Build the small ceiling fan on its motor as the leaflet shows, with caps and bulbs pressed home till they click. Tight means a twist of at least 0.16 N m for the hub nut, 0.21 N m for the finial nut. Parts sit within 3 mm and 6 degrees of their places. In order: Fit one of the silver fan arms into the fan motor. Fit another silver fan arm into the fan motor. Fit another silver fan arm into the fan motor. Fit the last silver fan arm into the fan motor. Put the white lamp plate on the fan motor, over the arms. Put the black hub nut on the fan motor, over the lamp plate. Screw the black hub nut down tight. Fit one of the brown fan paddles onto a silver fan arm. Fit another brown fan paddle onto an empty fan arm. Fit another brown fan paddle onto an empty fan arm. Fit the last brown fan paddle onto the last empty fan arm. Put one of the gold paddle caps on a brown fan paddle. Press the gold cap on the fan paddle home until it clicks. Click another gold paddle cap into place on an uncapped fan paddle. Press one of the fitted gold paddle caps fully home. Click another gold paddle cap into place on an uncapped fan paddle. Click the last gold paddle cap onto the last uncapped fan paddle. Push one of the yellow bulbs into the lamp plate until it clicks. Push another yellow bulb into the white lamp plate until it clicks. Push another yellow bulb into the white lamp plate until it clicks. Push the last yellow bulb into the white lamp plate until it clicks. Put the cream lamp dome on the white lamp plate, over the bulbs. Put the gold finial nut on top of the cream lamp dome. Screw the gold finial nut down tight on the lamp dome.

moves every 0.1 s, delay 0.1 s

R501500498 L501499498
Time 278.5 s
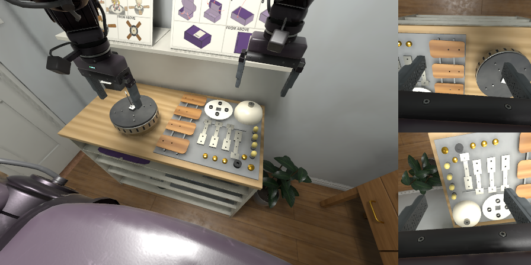C552 R538563335500600500406500534110e563492260 L440571332500600500406500534110e398492268 E520552

E499490
E498468
E496443
E495432
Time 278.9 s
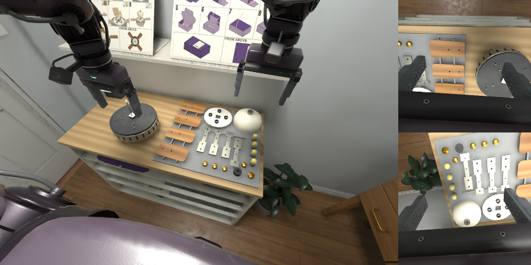C548 R537564334500600500406500533110e562493260 L439572330500600500406500533110e398494266 E520548

E496443
hold
hold
hold
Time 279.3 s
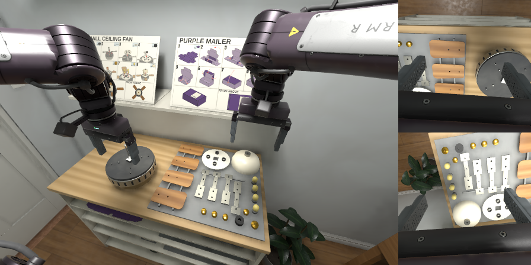C535 R536570331500600500405500532110e562499258 L438578326500600500405500532110e397500262 E519535

hold
hold
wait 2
R506502495
R512505491
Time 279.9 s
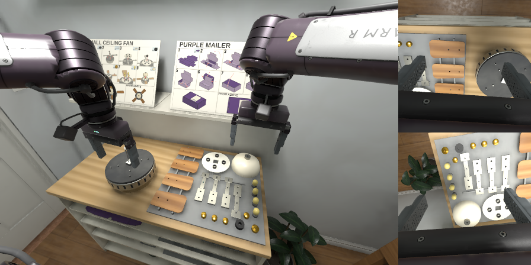C534 R536571331500600500405500532110e562499258 L438578326500600500405500532110e397500261 E519534

R523511485
R532516479
R539519475
R541520473e538504481
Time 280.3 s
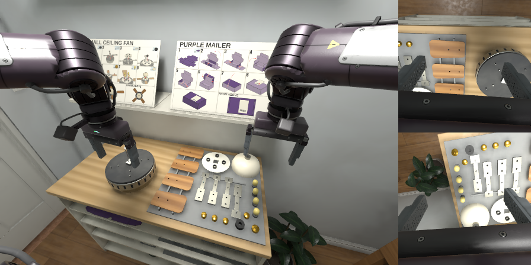C534 R547576325500600500405500532110e574500254 L438578326500600500405500532110e397500261 E519534

R542521473e535505479
R541521473e533507479
R541521473e531509478
R542521474e529511477
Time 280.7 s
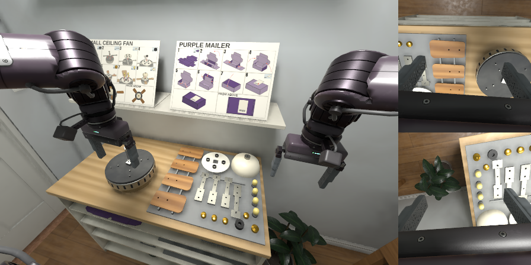C534 R563585315500600500405500532110e591502244 L437578326500600500405500532110e397500262 E519534

R542521474e527512477
R542521473
R542521473e529521477
R542521473
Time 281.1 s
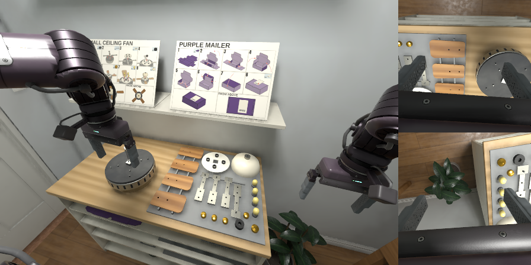C534 R583596302500600500405500532110e604508233 L437578326500600500405500532110e397500262 E519534

R542521473
R541520474
R538520476
R533517478e516524480
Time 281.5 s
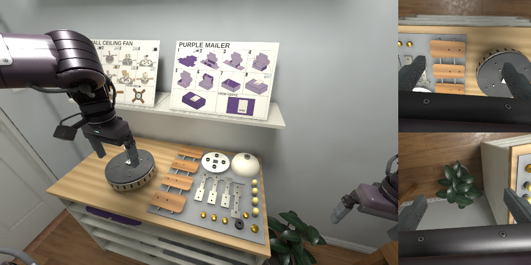C534 R602605291500600500405500532110e615518221 L437578326500600500405500532110e397500262 E519534

R524512484
R515507490
R506502495
hold
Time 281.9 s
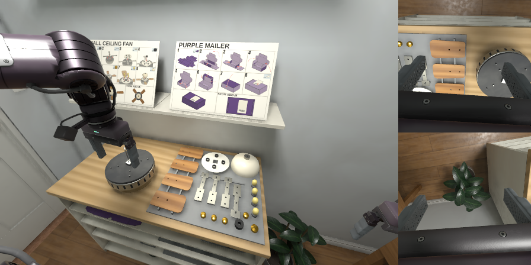C534 R611611285500600500405500532110e620526214 L437578326500600500405500532110e396500262 E519534

hold
hold
hold
R500500499
hold
